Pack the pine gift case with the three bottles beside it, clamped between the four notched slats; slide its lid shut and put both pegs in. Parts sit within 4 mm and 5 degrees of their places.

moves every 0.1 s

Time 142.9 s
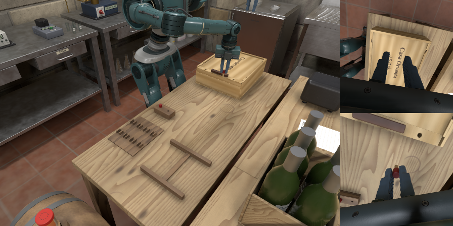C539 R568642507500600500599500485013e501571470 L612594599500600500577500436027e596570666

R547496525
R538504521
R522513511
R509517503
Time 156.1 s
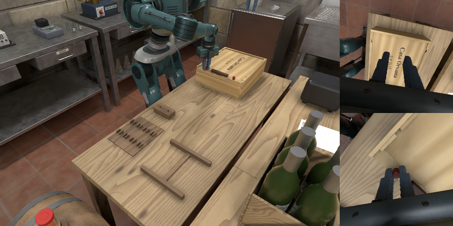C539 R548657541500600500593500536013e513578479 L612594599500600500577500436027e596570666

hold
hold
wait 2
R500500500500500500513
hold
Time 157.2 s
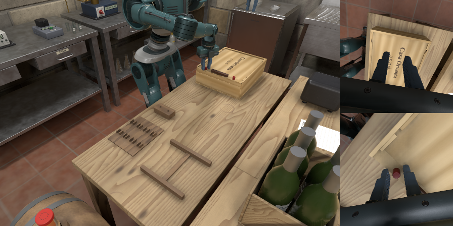C539 R548656541500600500593500536026e513578479 L612594599500600500577500436027e596570666

R500478500
R500473500
R500467500
R500462500
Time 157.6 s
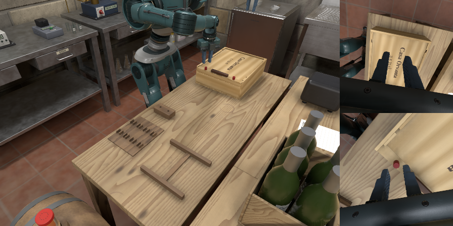C539 R548645541500600500593500536026e511571478 L612594599500600500577500436027e596570666

R500460500
R500460499
R500467499
R500476500
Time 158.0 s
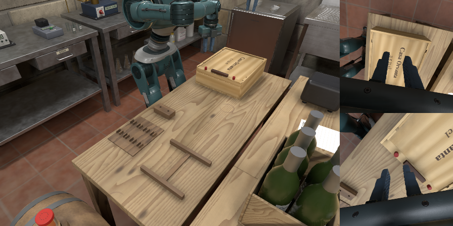C539 R548628541500600500593500536026e509563478 L612594599500600500577500436027e596570666

R500486500
R500494500
hold
hold
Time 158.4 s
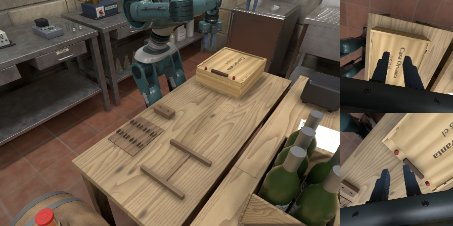C539 R548624541500600500593500536026e509561478 L612594599500600500577500436027e596570666

hold
hold
hold
hold
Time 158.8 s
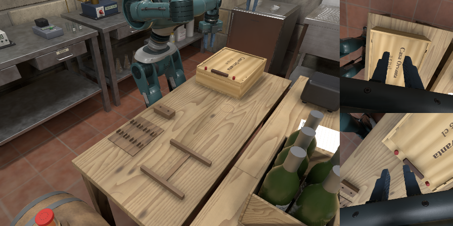C539 R548624541500600500593500536026e509561478 L612594599500600500577500436027e596570666

hold
hold
hold
hold
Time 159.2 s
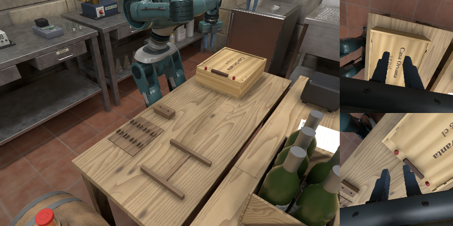C539 R548624541500600500593500536026e509561478 L612594599500600500577500436027e596570666

done
